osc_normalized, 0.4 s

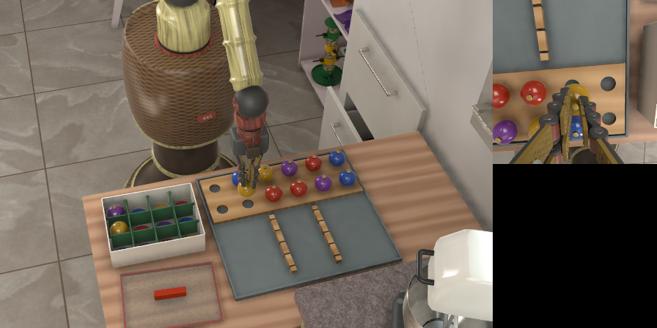R 577 -44 126, 0 0 -100, -19 -98 0, 10. Base. Camera 1717 -641 1557, -61 31 -73, 43 90 3

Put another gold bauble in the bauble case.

[-0.159, -0.427, 0.198, 0.000, 0.000, 0.000, 0.87, 0.000, 0.000, 0.000]
